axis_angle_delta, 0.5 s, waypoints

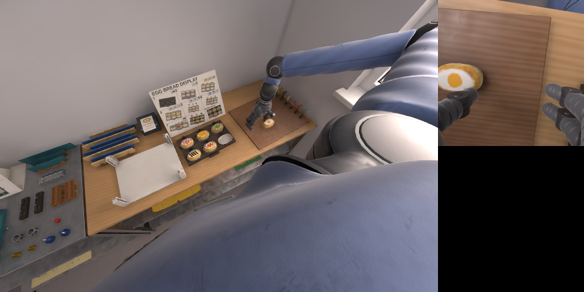R 508 -558 92, 0 0 -100, 0 100 0, 94, tips 0 -59 177, 15 58 178, -15 58 178. Base. Head -31 60. Camera 112 -44 860, 43 -25 -87, -51 -86 0

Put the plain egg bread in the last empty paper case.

position: -1.1 -9.6 -0.3; rotation: -0.84 -0.44 -0.31 0.3; gripper: 9.5; thumb: 0.0 0.0 0.0; index: 0.0 0.0 0.0; middle: 0.0 0.0 0.0
base: 0.0 0.0 0.0
